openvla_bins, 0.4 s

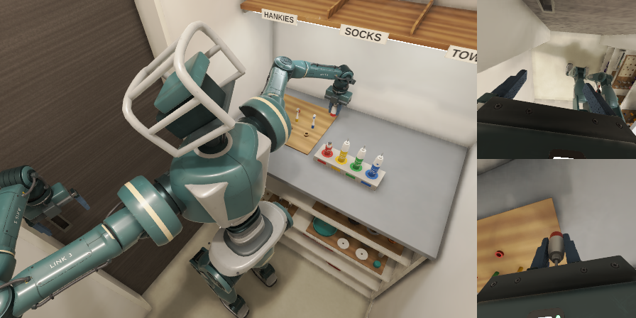R 471 -235 1291, 8 63 77, 76 46 -45, 27. L -530 184 813, 8 64 76, 72 -57 40, 110. Base. Camera 943, -9 -64 -76

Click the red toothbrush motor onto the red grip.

106 161 72 127 128 128 0 128 128 128 128 128 128 255 128 128 128
